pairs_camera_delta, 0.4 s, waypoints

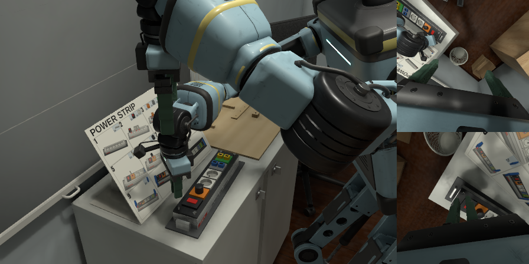R -57 154 995, 2 86 51, -35 -47 81, 14. L -49 -39 645, 2 86 51, 1 51 -86, 110. Base. Camera 753, -2 -86 -51

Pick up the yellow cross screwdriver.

R: position x=+0 y=+1 z=+1 rotation rx=-0.3 ry=+0.4 rz=-0.5 | L: position x=+0 y=+0 z=+0 rotation rx=-0.2 ry=+0.1 rz=-0.2 | base forward=-3 left=-3 turn_left=-6.9
